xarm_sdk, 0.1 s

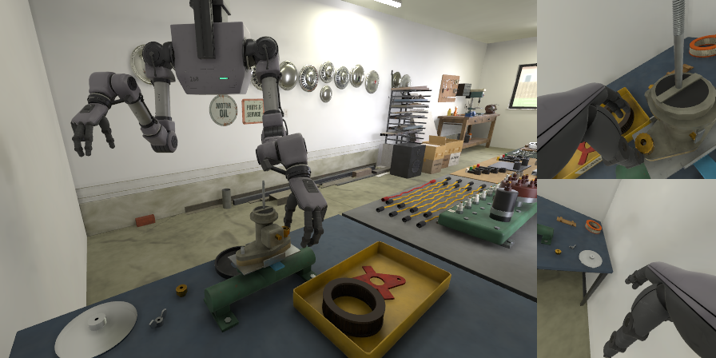R 409 -270 327, 0 0 -100, 100 0 0, 96, tips 15 -12 123, 26 106 124, 5 106 125, -11 40 66, -27 38 59. L 589 351 153, 11 -17 -98, -82 -58 1, 66, tips 14 -3 124, 24 -84 125, 5 -84 125, -11 -40 66, -27 -37 59. Base. Camera 1145 338 466, -95 -10 -30, -10 100 -1
right.set_servo_cartesian([408.9, -269.9, 326.8, -179.8, -0.1, 89.8])
right.set_gripper_position(850)
right.move_thumb(14.8, -12.3, 122.9)
right.move_index(26.0, 105.8, 124.2)
right.move_middle(5.0, 106.4, 125.2)
right.move_ring(-11.3, 40.1, 66.1)
right.move_little(-27.1, 37.7, 59.4)
left.set_servo_cartesian([589.3, 351.1, 152.8, 179.6, -11.4, -54.7])
left.set_gripper_position(586)
left.move_thumb(14.1, -3.0, 123.8)
left.move_index(23.9, -84.3, 125.2)
left.move_middle(5.0, -84.1, 125.1)
left.move_ring(-11.3, -40.1, 65.8)
left.move_little(-27.0, -37.4, 59.1)
base.move(0.0, 0.0, 0.0)

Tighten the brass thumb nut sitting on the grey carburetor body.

right.set_servo_cartesian([410.2, -270.0, 327.4, -179.9, -0.1, 89.8])
right.move_thumb(14.9, -12.1, 123.0)
right.move_index(25.6, 105.3, 124.7)
right.move_middle(5.0, 106.6, 125.2)
right.move_ring(-11.3, 40.1, 66.2)
right.move_little(-27.2, 37.6, 59.2)
left.set_servo_cartesian([610.8, 350.9, 154.9, 179.9, -11.4, -54.7])
left.set_gripper_position(512)
left.move_thumb(14.6, -12.2, 124.8)
left.move_index(23.9, -84.5, 125.2)
left.move_middle(5.0, -84.3, 125.1)
left.move_ring(-11.5, -39.9, 65.4)
left.move_little(-27.1, -37.4, 59.2)
base.move(0.1, 0.1, 0.0)
